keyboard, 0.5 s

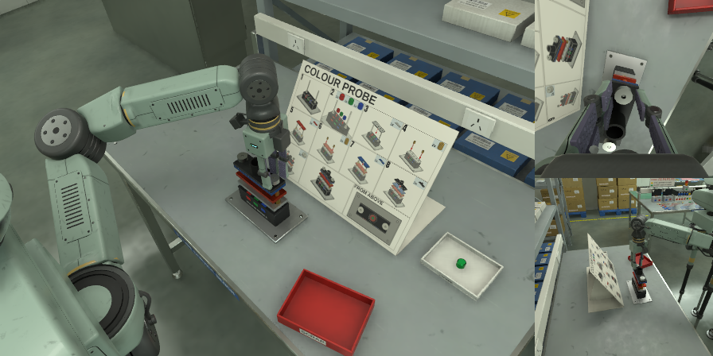R -63 657 641, 0 100 0, -57 0 -82, 33. Base. Camera 820, -8 72 69, 99 11 0

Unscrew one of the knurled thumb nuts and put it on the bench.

> e64
